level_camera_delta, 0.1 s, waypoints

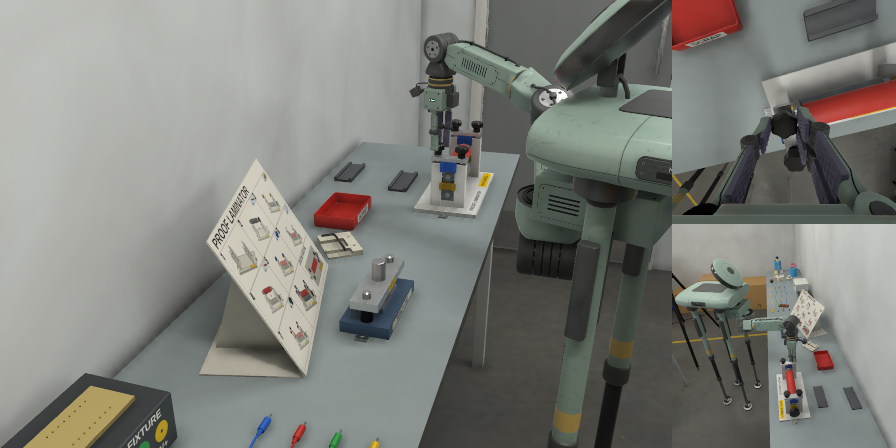R 258 543 1737, 0 100 0, 58 0 81, 32. Base. Camera 735, -1 41 91, 100 3 0

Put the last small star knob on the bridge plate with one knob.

R499502501500424500509 B500501500
